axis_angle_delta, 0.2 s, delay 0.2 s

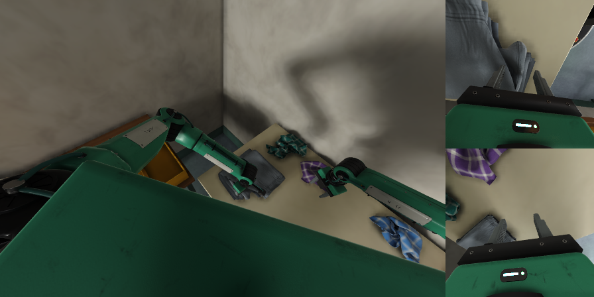R 465 -340 200, 0 0 -100, -84 -54 0, 60. L 393 -6 93, -1 0 -100, -83 56 1, 63. Base. Head 17 57. Camera 122 18 898, 51 16 -84, 29 -96 0

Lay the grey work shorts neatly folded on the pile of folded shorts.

right position: 0.0 0.0 0.0
left position: -0.1 -0.1 -0.8; rotation: 0.12 -0.24 0.96 0.1; gripper: 5.5
base: 0.0 0.0 0.0
